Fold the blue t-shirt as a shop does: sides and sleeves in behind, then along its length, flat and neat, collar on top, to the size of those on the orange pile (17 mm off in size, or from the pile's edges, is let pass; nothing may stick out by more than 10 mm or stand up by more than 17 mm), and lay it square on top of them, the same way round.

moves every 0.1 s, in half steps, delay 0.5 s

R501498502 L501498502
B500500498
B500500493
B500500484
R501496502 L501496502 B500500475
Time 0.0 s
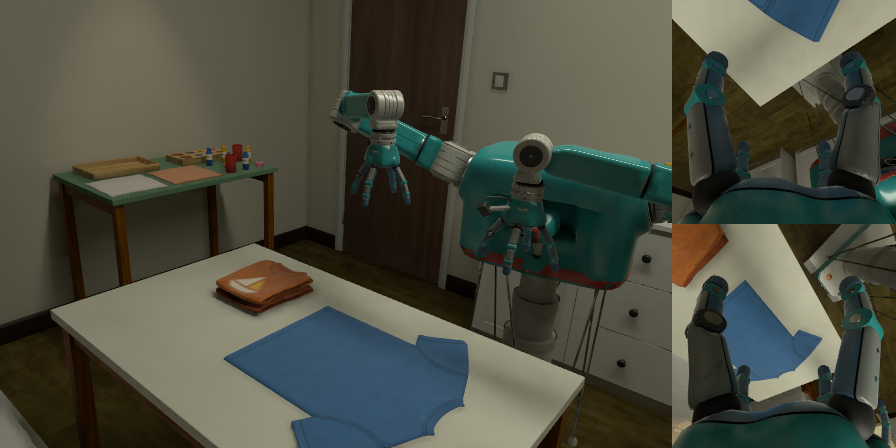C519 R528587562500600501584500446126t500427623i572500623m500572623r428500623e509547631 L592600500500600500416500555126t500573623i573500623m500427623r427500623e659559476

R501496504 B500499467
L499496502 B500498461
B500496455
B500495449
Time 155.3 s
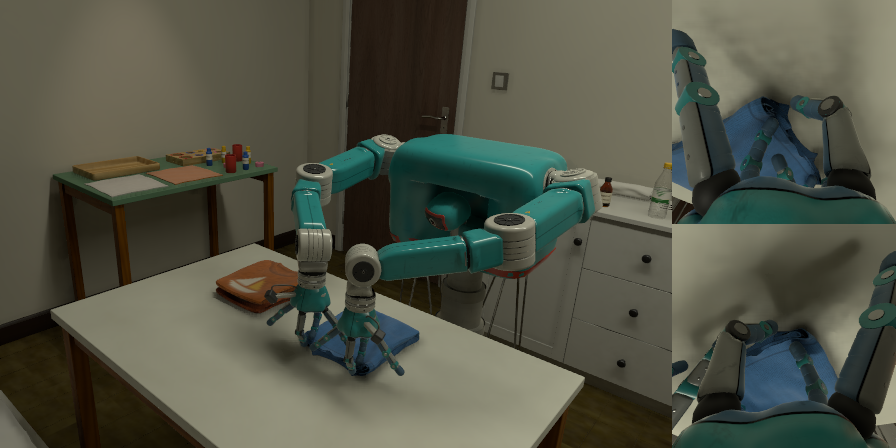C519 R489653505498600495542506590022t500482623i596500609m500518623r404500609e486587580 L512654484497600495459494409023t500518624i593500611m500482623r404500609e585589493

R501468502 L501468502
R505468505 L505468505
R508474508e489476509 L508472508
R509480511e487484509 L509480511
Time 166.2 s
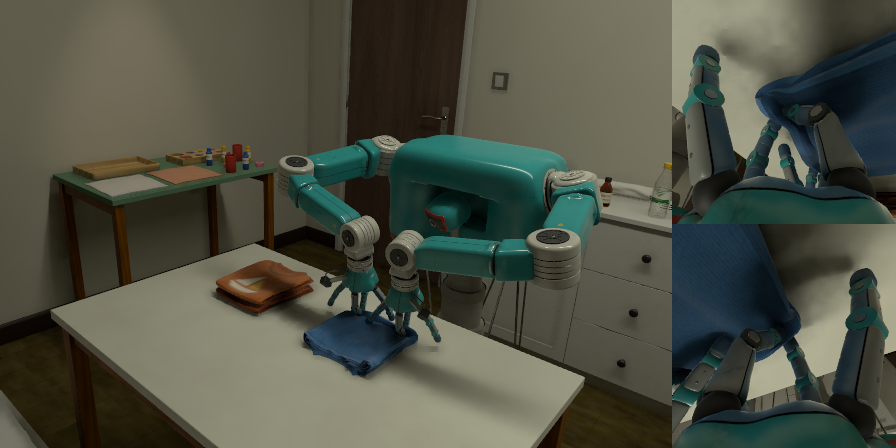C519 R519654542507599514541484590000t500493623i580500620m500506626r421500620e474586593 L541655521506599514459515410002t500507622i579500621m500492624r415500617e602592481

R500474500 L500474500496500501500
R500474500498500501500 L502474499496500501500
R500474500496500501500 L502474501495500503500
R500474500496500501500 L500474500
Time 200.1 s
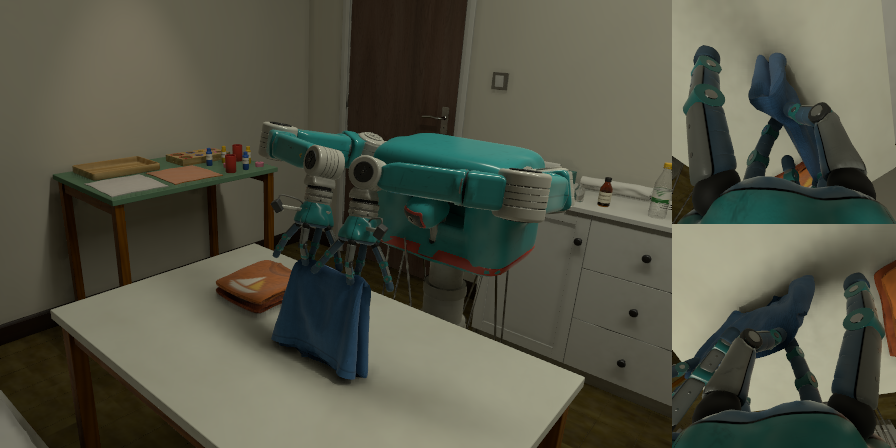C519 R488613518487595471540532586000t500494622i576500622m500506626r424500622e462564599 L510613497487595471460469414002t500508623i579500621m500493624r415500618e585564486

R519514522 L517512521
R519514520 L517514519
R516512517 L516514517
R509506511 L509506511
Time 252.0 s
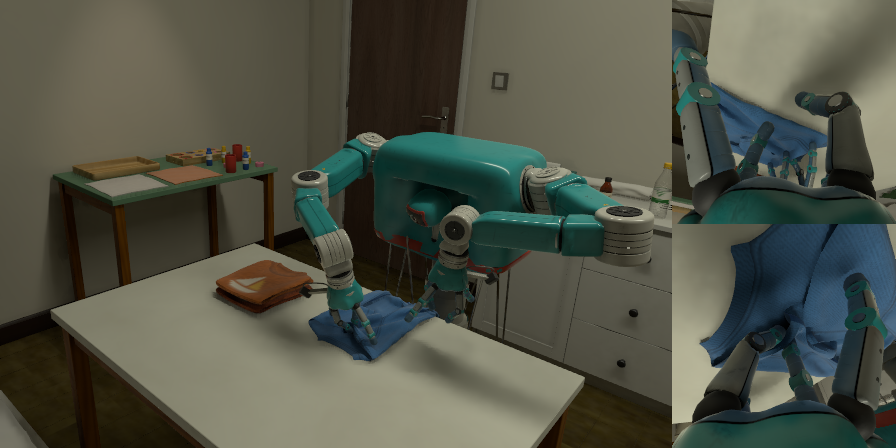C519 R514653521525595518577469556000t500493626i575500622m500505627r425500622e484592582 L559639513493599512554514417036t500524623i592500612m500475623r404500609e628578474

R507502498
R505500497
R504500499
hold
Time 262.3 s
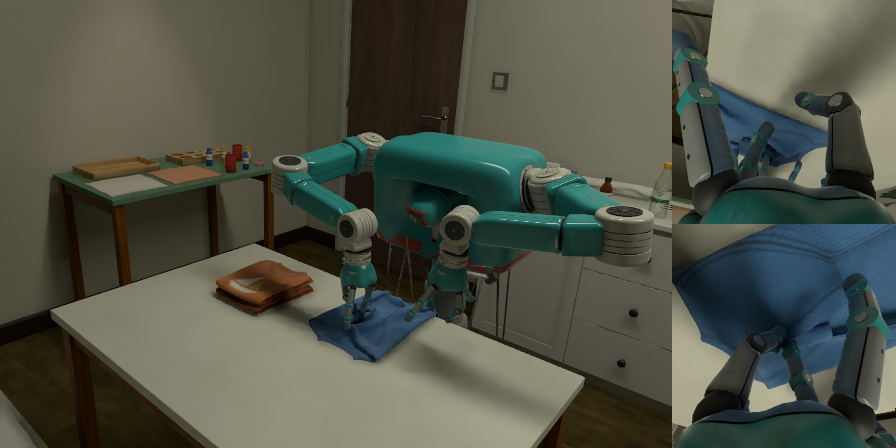C519 R517650533507600497592493462000t500494626i575500622m500505628r422500621e470585592 L559639513492599512554514417036t500524623i592500612m500475623r404500609e628577474

hold
hold
hold
hold
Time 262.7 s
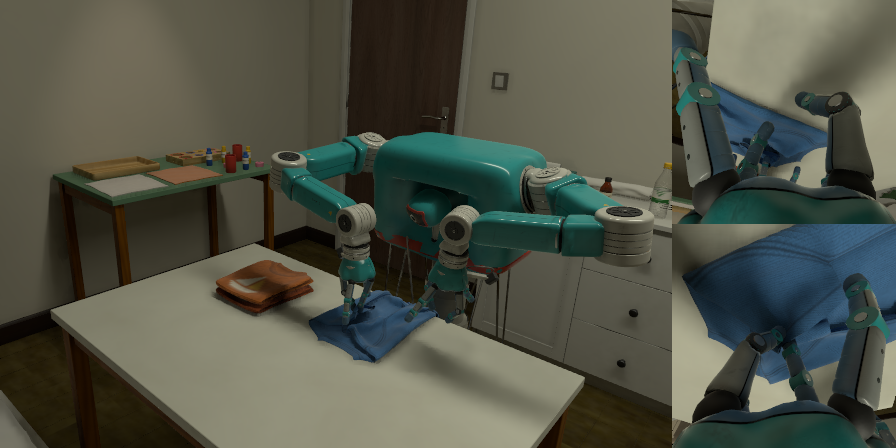C519 R516647533506600498592493462000t500494626i575500622m500505628r424500622e469583593 L559639513493599512554514417036t500524623i592500612m500475623r404500609e628578474

hold
hold
hold
hold
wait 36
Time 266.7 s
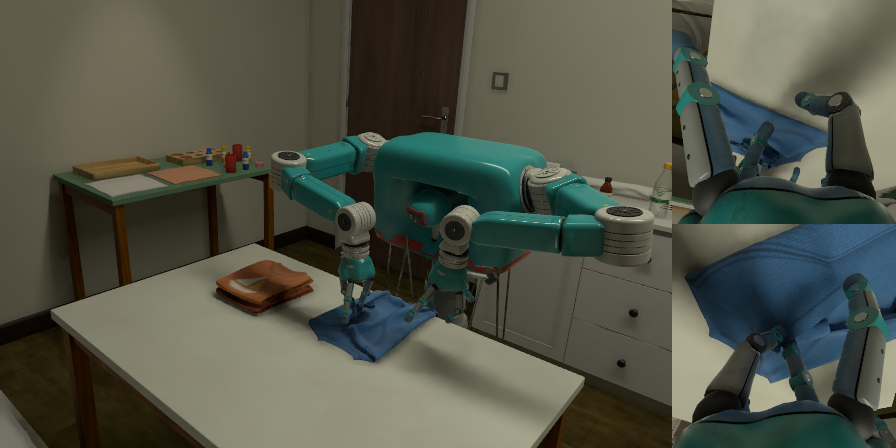C519 R516647534506600498592493462000t500494626i575500622m500505628r425500622e469582593 L559639513493599512554514417036t500524623i592500612m500475623r404500609e628578474

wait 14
R493488510497504495500 L487494494502504501500t500504500m500497500
R483478518494506490500 L473492486505510504500m500496500
R478476521493508488500 L465492484507512504500
R480478521493508488500 L467494483507512504500
R481480522494508490500 L467494485507512504500
R479482523494508490500 L466494486505510504500
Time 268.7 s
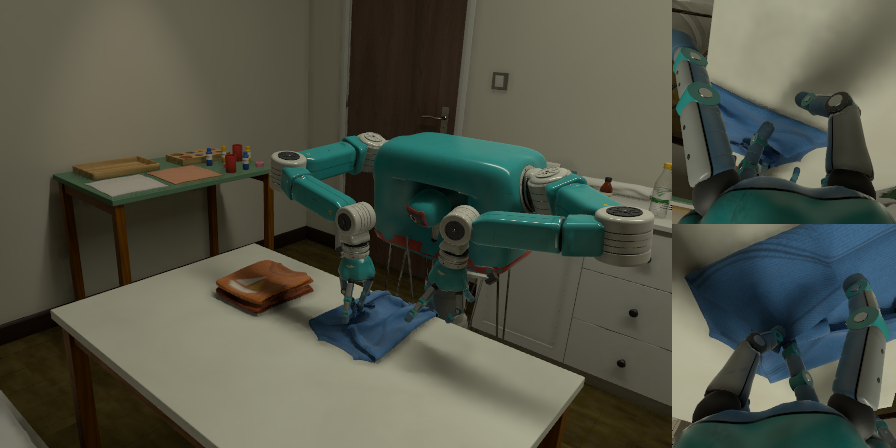C519 R516647534506600498592493462000t500494626i575500622m500505628r425500622e469582593 L559639513493599512554514417036t500524623i592500612m500475623r404500609e628578474

R480484521495508488500 L466496488505510504500
R480488521495508488500 L465496490505512504500
R479492523495508488500 L465498492507512504500
R477494525493508488500 L465498492507512504500
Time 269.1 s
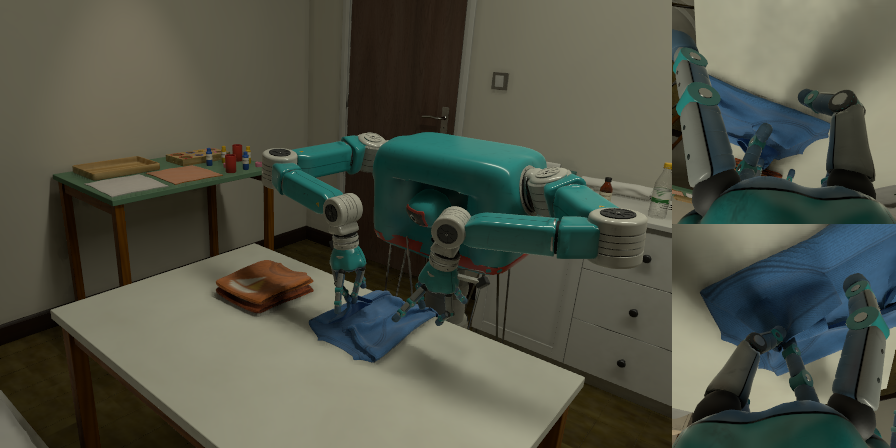C519 R512642537514599492589484457000t500494626i575500622m500505627r425500622e462582601 L552638509491598517547519414044t500528623i592500612m500471623r404500609e625579474

R477498525493508490500 L465498492508512502500
R474502528493510490500 L462500494508514502500
R471504529493510490500 L458502494508516502500
R471506531493508490500 L455504496506516502500
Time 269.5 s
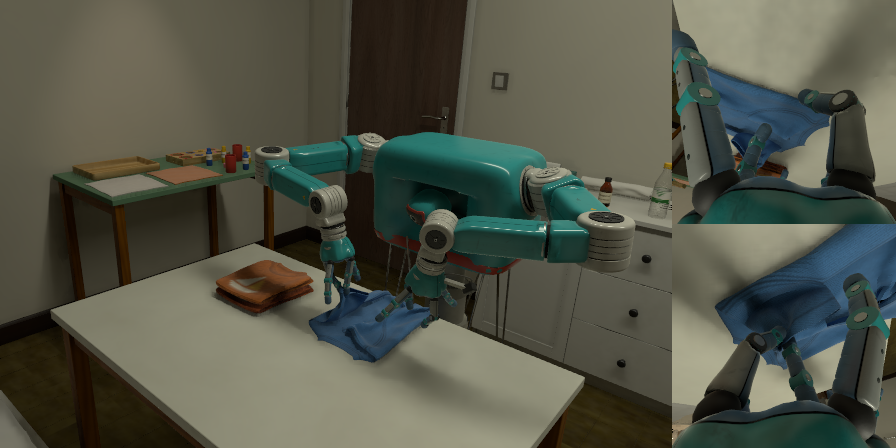C519 R507640542522597487584475452000t500494625i575500622m500505627r425500622e456583610 L544637507491597523538524411044t500528623i592500612m500471623r404500609e619581475

R471508531491508489500 L455504498506514502500
R471508531491508487500 L454506500508514502500
R473508530493508488500 L454508500508514502500
R478506525493510490500 L456510500508514502500
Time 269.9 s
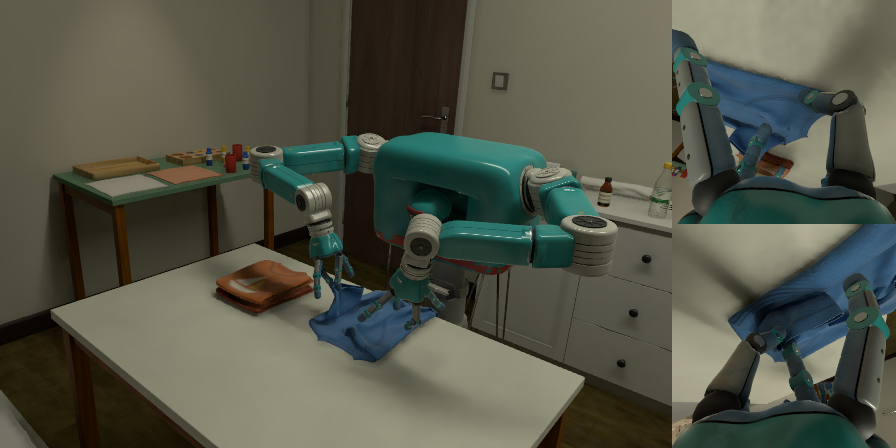C519 R501640547529594480578465448000t500494625i575500622m500505627r425500622e451585622 L536638505492595530529531409044t500528623i592500612m500471623r404500609e612583476

R485504517493510490500 L462510502508514502500
R490502512493508490500 L466510503507514504500
R496500507 L470510504507516504500
R499498504498502499500 L478510506508514502500
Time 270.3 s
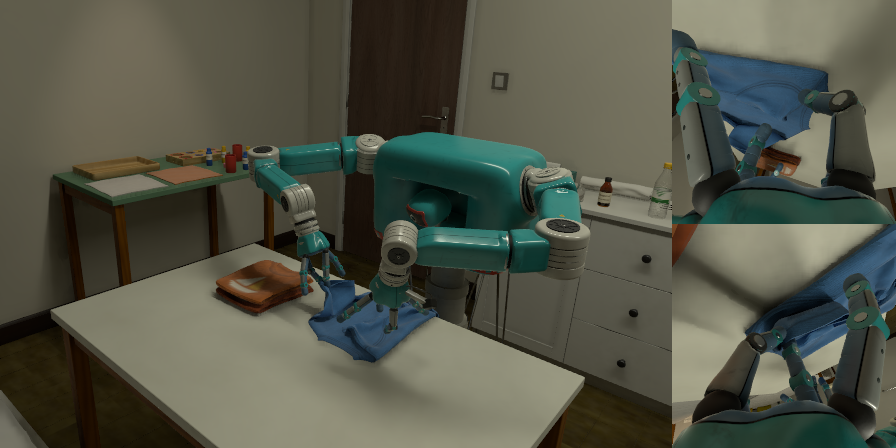C519 R495642553535589472571455446000t500494625i575500622m500505627r425500622e448588636 L526639504495593536518536409044t500528623i592500612m500471623r404500609e601587479

L485510508504508501500
L489512511502504501500
R502498501 L490512512
L494514515500502500500
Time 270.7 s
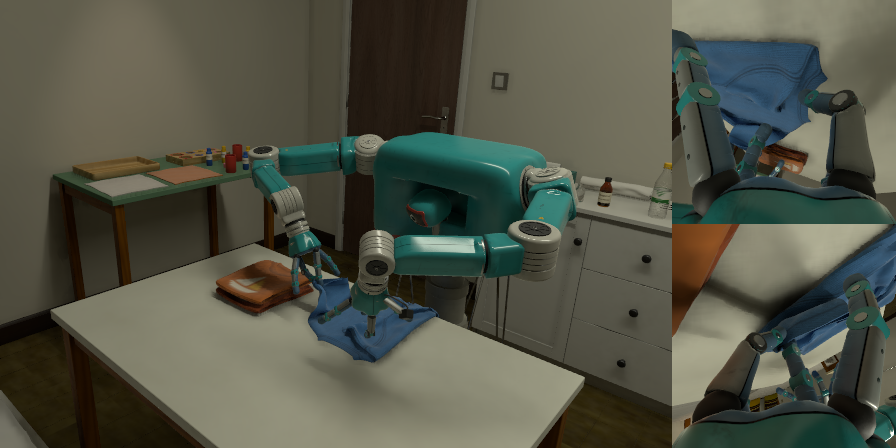C519 R491643557540584464563446444000t500494625i575500622m500505627r425500622e448590646 L517642505497591542507542410044t500528623i592500612m500471623r404500609e591590484

L496514515500502500500
L499516518
L501516519500502500500
L505518520
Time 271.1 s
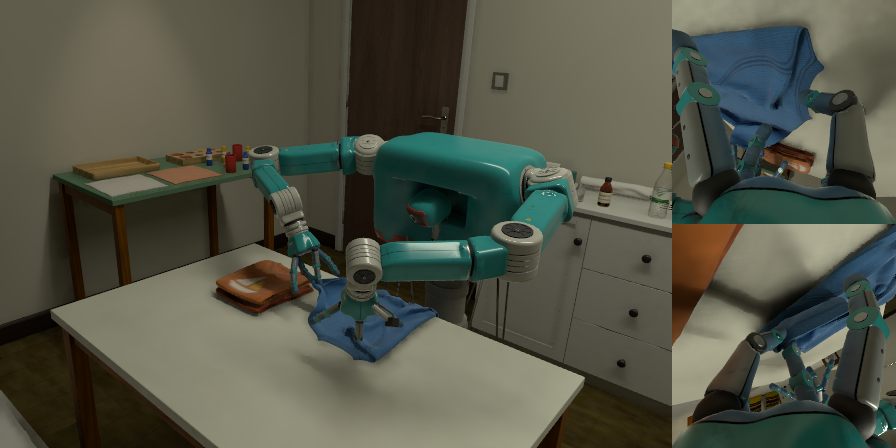C519 R490643557540584463563446444000t500494625i575500622m500505627r425500622e448590646 L513645506500589546500546411044t500528623i592500612m500471623r404500609e585592488

L509518521502502501500
L511518522
L506510514
hold
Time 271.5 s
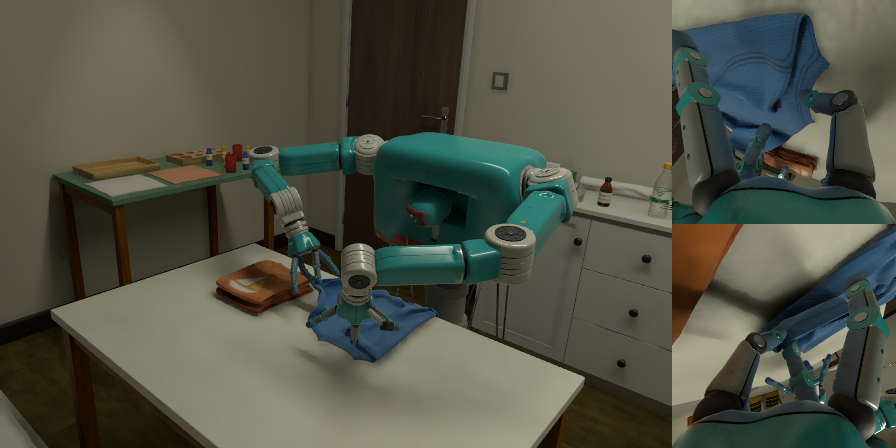C519 R490643557540584463563446444000t500494625i575500622m500505627r425500622e448590646 L512649510501589546499546411044t500528623i592500612m500471623r404500609e584594489

hold
hold
hold
L506498508
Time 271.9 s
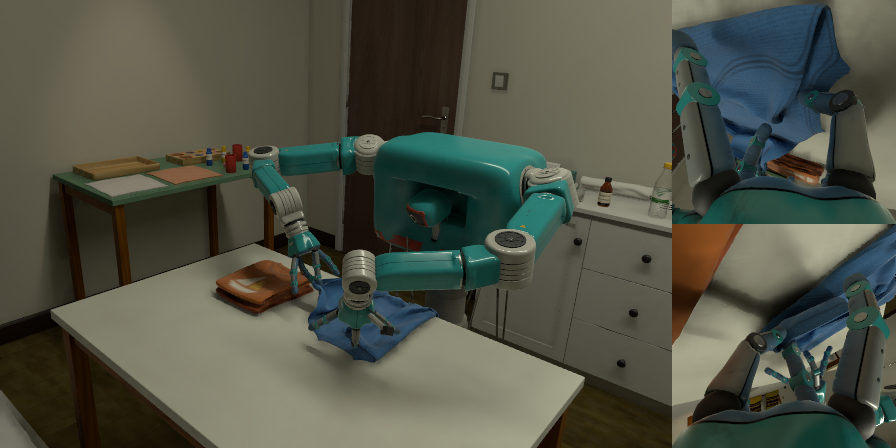C519 R491643557540584463563446444000t500494625i575500622m500505627r425500622e448590646 L513653514501588547498547412044t500528623i592500612m500471623r404500609e585597489

L508498517
L509498521
L507498521
L505498520
L504496522500502500500
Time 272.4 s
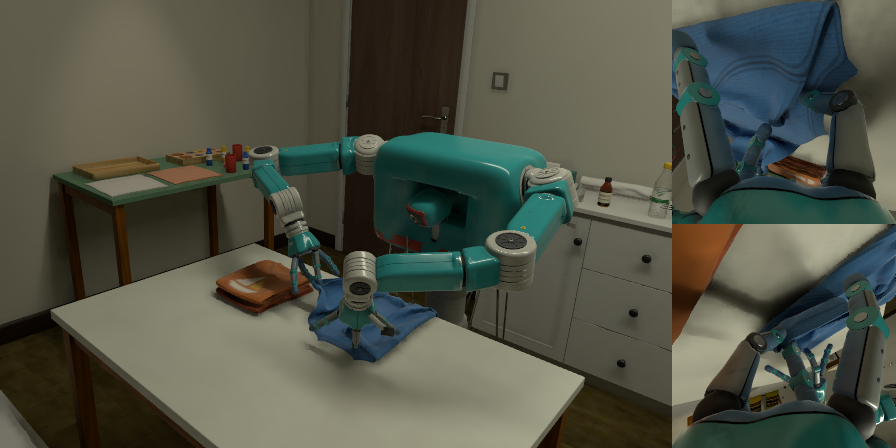C519 R491643557540584463563446444000t500494625i575500622m500505627r425500622e448590646 L513654515501588547498547412044t500528623i592500612m500471623r404500609e585597489

L504496522
L502496521
L501498519
L500498521
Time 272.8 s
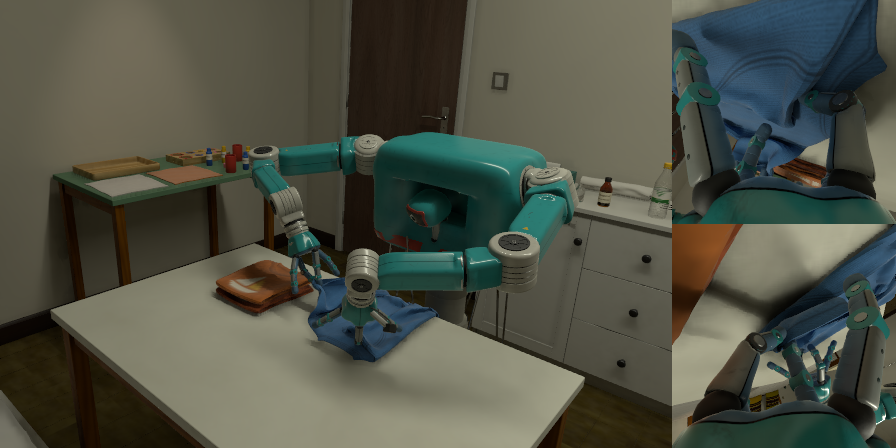C519 R491643557540584463563446444000t500494625i575500622m500505627r425500622e448590646 L515654519501588547498547412044t500528623i592500612m500471623r404500609e586598489

L500496523
L498496522
L496496522
L496496522
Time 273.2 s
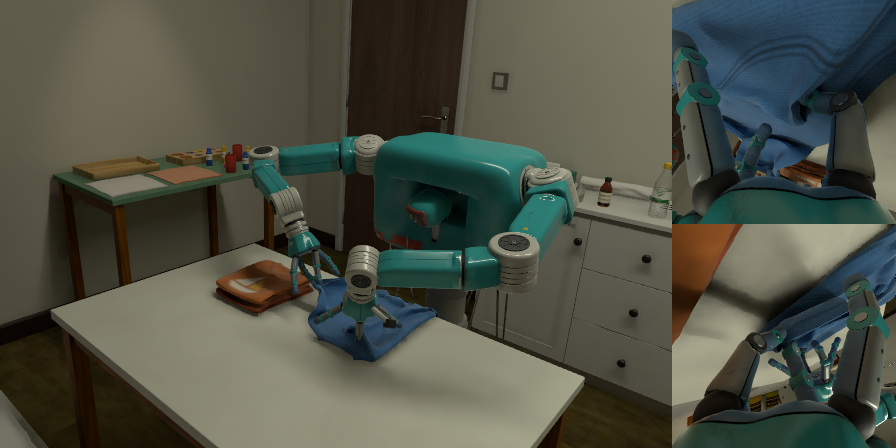C519 R491643557540584463563446444000t500494625i575500622m500505627r425500622e448590646 L515654523501588547497547412044t500528623i592500612m500471623r404500609e586598489

L494496521
L494496521
L492496521
L492496521
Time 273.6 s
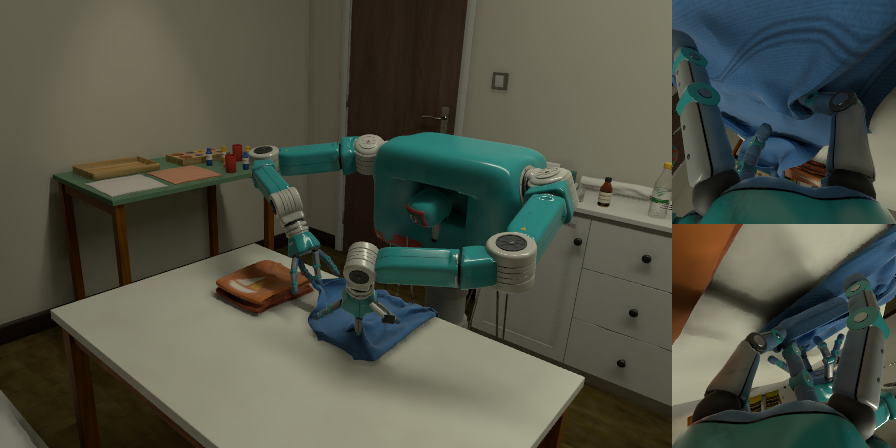C519 R491643557540584463563446444000t500494625i575500622m500505627r425500622e448590646 L515654528501588547497547412044t500528623i592500612m500471623r404500609e585598489

L492496521
L490496520
L488496520
L488496522
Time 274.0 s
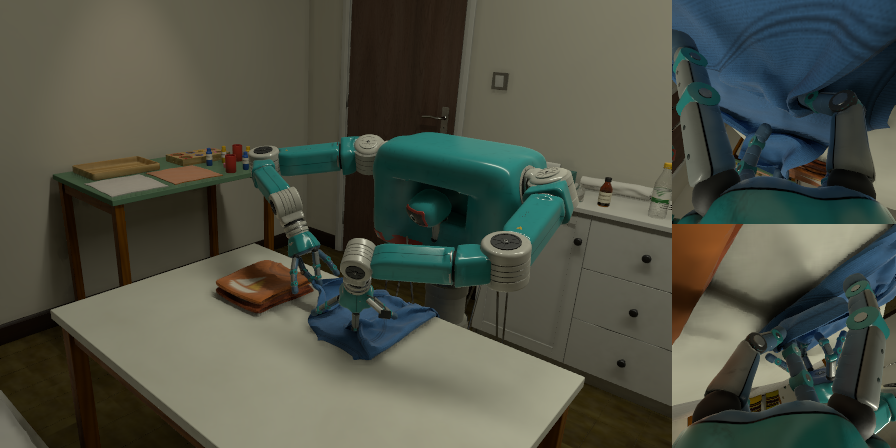C519 R491643557540584463563446444000t500494625i575500622m500505627r425500622e448590646 L513654532501588547497547412044t500528623i592500612m500471623r404500609e583598491

L490496520
L491496518
L489496518
L486496519
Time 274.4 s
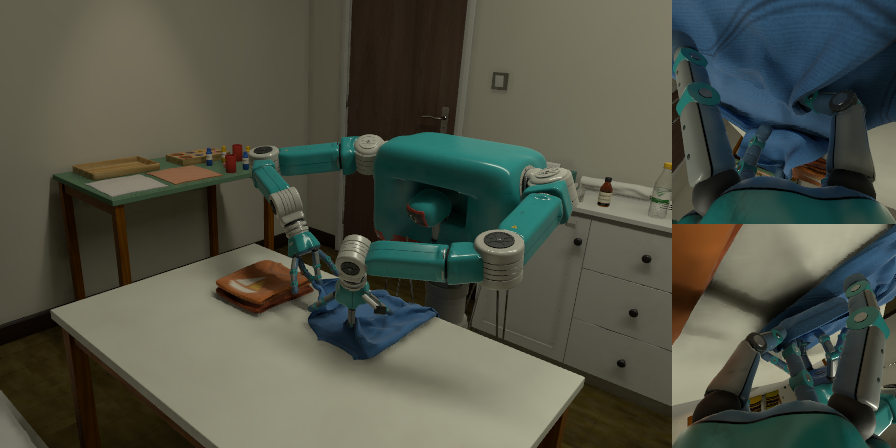C519 R491643557540584463563446444000t500494625i575500622m500505627r425500622e448590646 L511653536502588547497547412044t500528623i592500612m500471623r404500609e581598493

L486496519
L489494518
L490494512
L493492510
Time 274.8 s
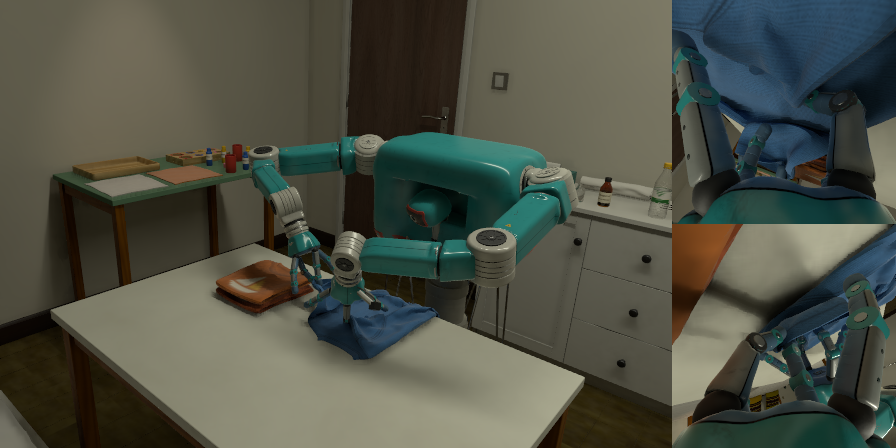C519 R491643557540584463563446444000t500494625i575500622m500505627r425500622e448590646 L508653541502588547497547412044t500528623i592500612m500471623r404500609e577598495

L493490509
L495486505
L497482503
L498478501
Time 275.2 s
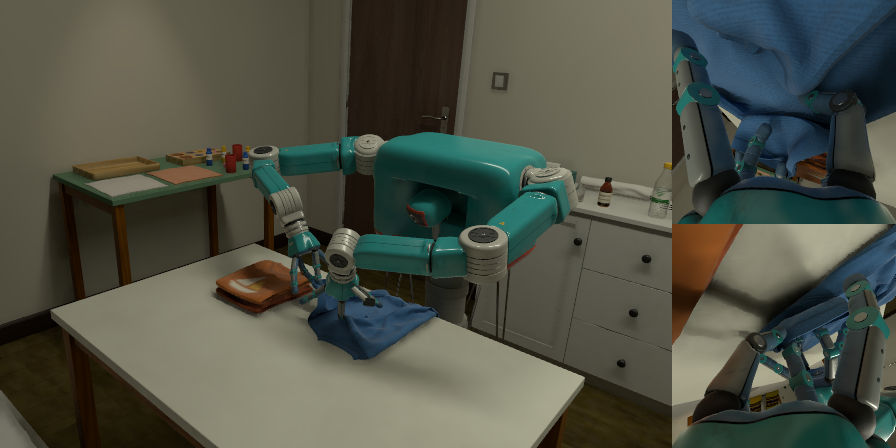C519 R491643557540584463563446444000t500494625i575500622m500505627r425500622e448590646 L506653544502588547497547412044t500528623i592500612m500471623r404500609e574598498

L498472499
L499472498
L498480499
hold
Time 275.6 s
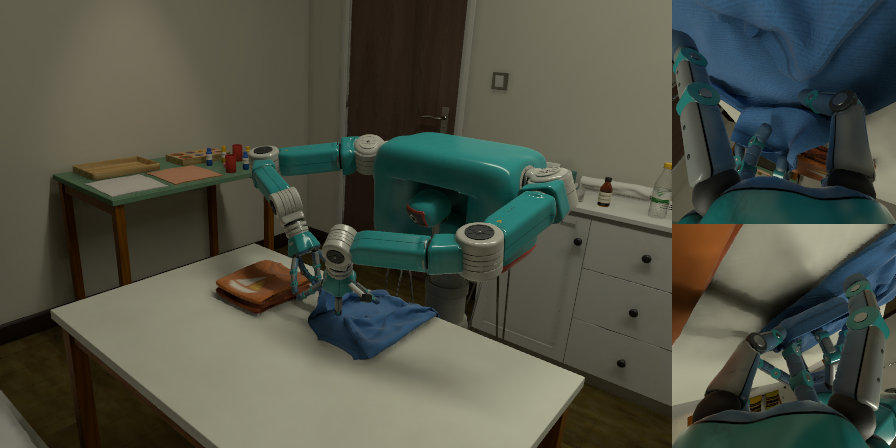C519 R491643557540584463563446444000t500494625i575500622m500505627r425500622e448590646 L504651546501588547497547412044t500528623i592500612m500471623r404500609e573597499

L500496500500500500500r498500498
Lr498500498
hold
Lr495500495
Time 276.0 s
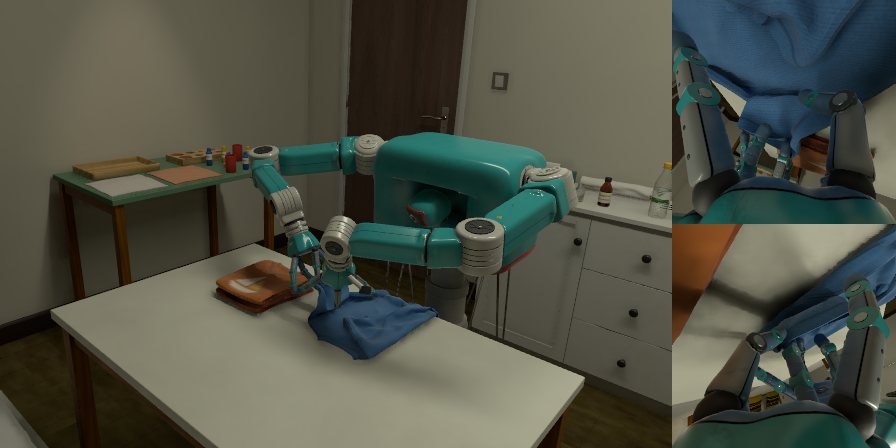C519 R490643557540584463563446444000t500494625i575500622m500505627r423500621e448590646 L503646545502588547497547412044t500528623i592500612m500471623r406500611e572594499

Lr494500494
hold
Lr493500494
Lr493500494
hold
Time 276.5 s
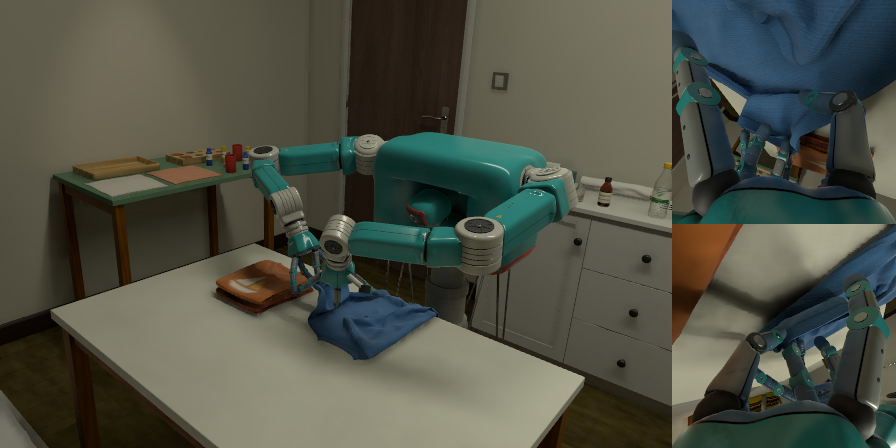C519 R490643557540584463563446444000t500494625i575500622m500505627r422500621e448590646 L503646545502588547497547412044t500528623i592500612m500471623r408500612e572594499

Lr495500496
Lr495500495
hold
Lr496500496
Lr497500497
hold
Lr496500496
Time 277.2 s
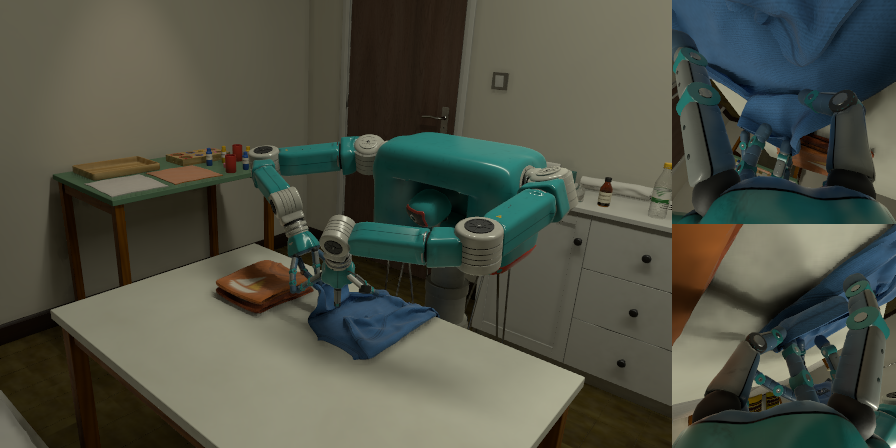C519 R490643557540584463563446444000t500494625i575500622m500505627r420500620e448590646 L503646545502588547497547412044t500528623i592500612m500471623r404500609e572594499

Lr496500496
Lr495500495
L502494499498498501500
L508488494496496501500r494500494
L512482487494496500500
L514480485494496500500r494500494
L518482486494494500500r497500497
L519484484494494500500r499500499
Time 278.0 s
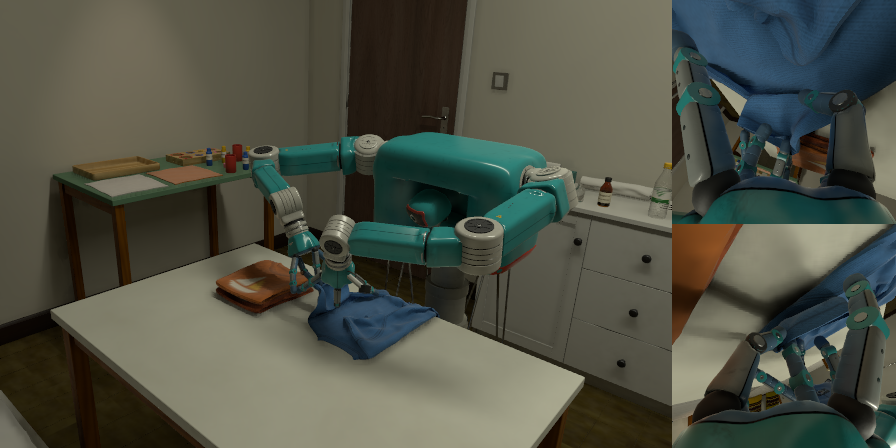C519 R490643557540584463563446444000t500494625i575500622m500505627r421500620e448590646 L503646545502588547497547412044t500528623i592500612m500471623r406500610e572594499

L522486481494496500500r501500500
L522488481494496500500
L524490482492494500500
L526490482492492500500r497500498
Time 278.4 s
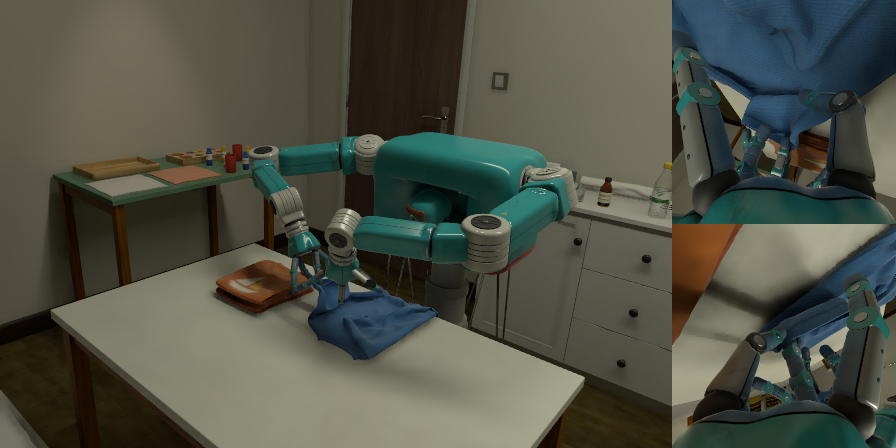C519 R491643557540584463563446444000t500494625i575500622m500505627r424500622e448590646 L506642542501590543500543410044t500528623i592500612m500471623r403500607e574591497

L526490480492490500500
L529492479492490498500r497500497
L531492478492490498500r499500499
L534492476492490498500
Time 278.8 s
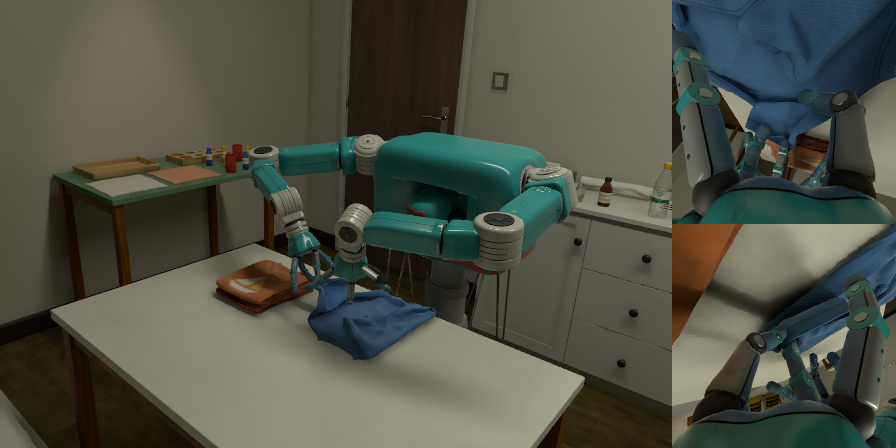C519 R491643557540584463563446444000t500494625i575500622m500505627r424500622e448590646 L510640538499592538504538408044t500528623i592500612m500471623r406500610e578588492

L536492475492490498500
L536494475492490498500
L539494473492490498500
L541494472492490498500
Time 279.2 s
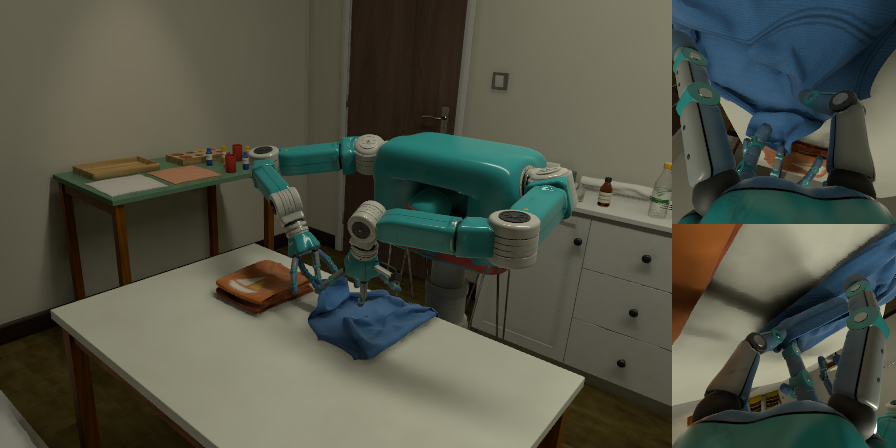C519 R491643557540584463563446444000t500494625i575500622m500505627r424500622e448590646 L515639534497594533510533406044t500528623i592500612m500471623r403500608e584586488

L543494473492490498500
L545496471492490498500
L546496469492490498500
L548496468492490498500
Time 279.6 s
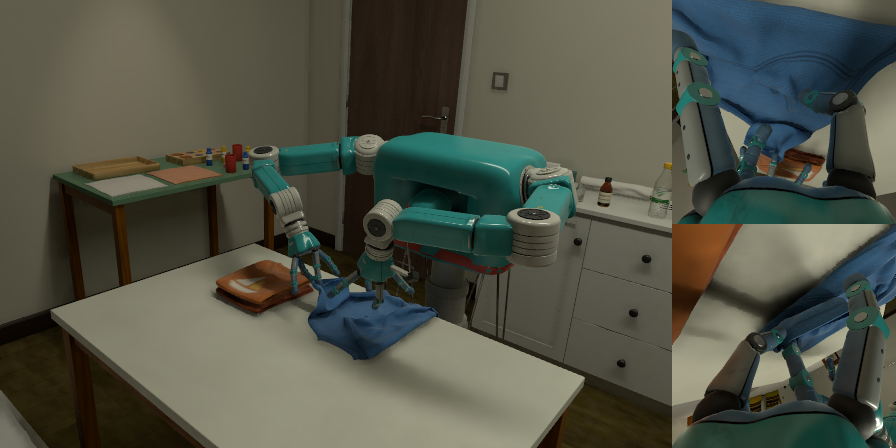C519 R491643557540584463563446444000t500494625i575500622m500505627r424500622e448590646 L524638527495596526519527405044t500528623i592500612m500471623r403500608e591583483

L540496474494492498500
L522498487
L505498497
hold
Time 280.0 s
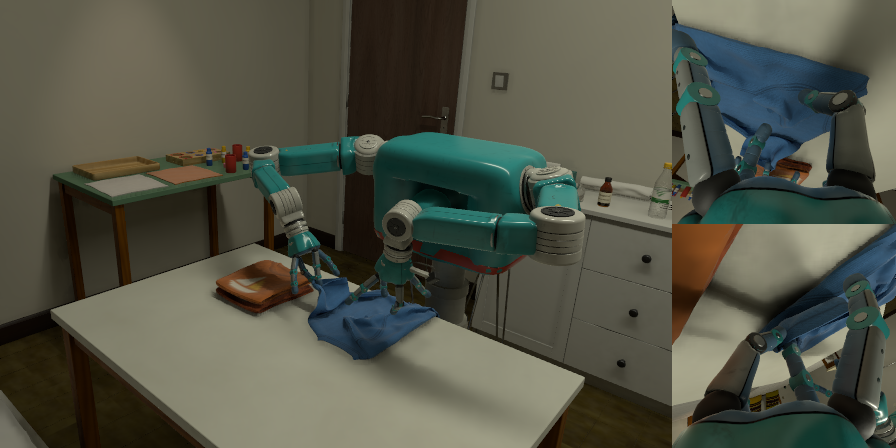C519 R491643557540584463563446444000t500494625i575500622m500505627r424500622e448590646 L533637520495598520527521406044t500528623i592500612m500471623r403500608e600580479

hold
L502496501
hold
hold
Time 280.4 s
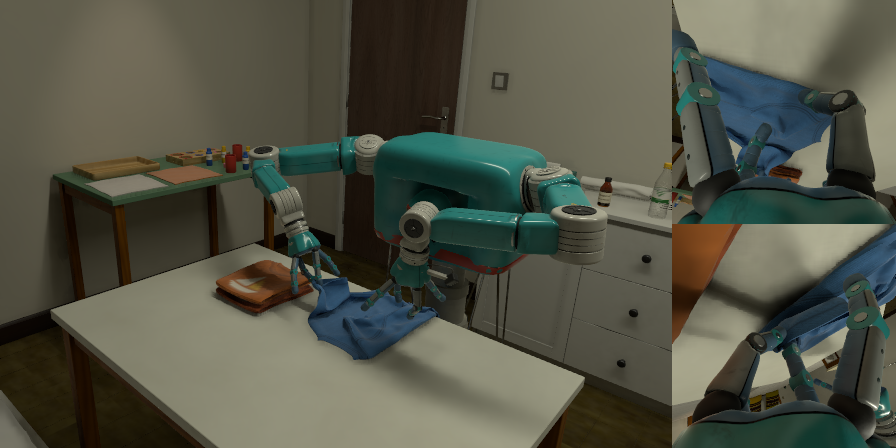C519 R491643557540584463563446444000t500494625i575500622m500505627r424500622e448590646 L540637515495598517531518407044t500528623i592500612m500471623r403500608e609578477

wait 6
L490504522496492499500t500496500m500503500
L479508540492484498500t500490500m500511500
L474510547493482496500t500497499m500505499r501500501
L476512543493482496500t500498500m500502500
L479512540493482496500t500496500m500504500
L480512536493482496500t500494499i503500497m500507498r501500501
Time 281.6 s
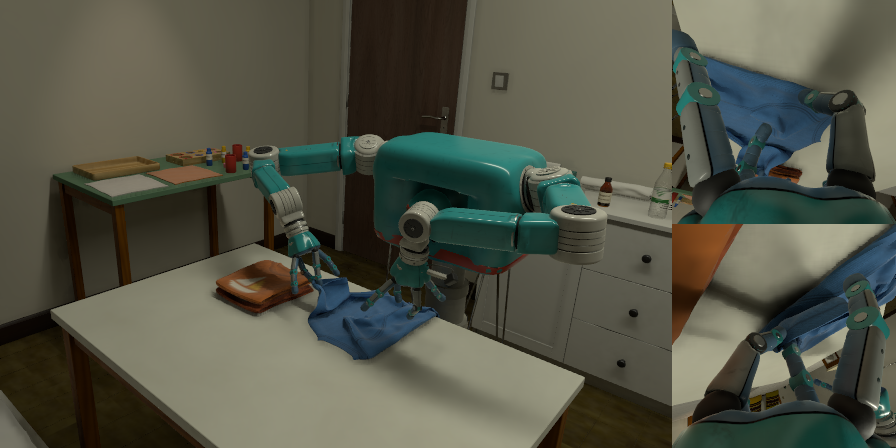C519 R491643557540584463563446444000t500494625i575500622m500505627r424500622e448590646 L540637515495598517531517407044t500528623i592500612m500471623r403500608e609578477

L481514532492482498500t500498500i504500497m500502500r500500499
L486512529492482498500t500498499m500503499r500500499
L490510522493486496500t500494498i502500498m500508497r503500502
L492510521495492496500t500499500i503500497m500501500r499500500e480536513
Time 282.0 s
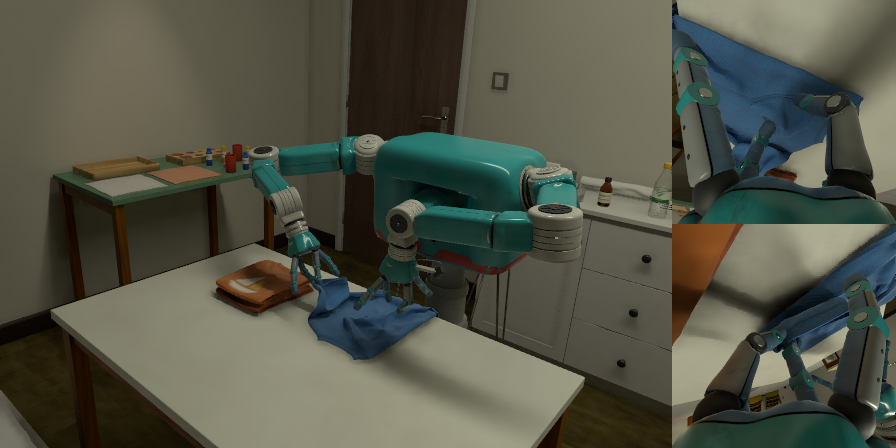C519 R491643557540584463563446444000t500494625i575500622m500505627r424500622e448590646 L534640524496599511543512410032t500523622i592500612m500477622r404500608e598579480

L493510519496492499500t500496498i501500499m500507497r500500501e492624521
L495510509496488499500t500501501i503500497m500499501r499500499e502650530
L499514502497486497500t500495498i501500499m500507497r503500503e502606532
L498514506496492499500t500502501i503500497m500498501r501500500e498552520
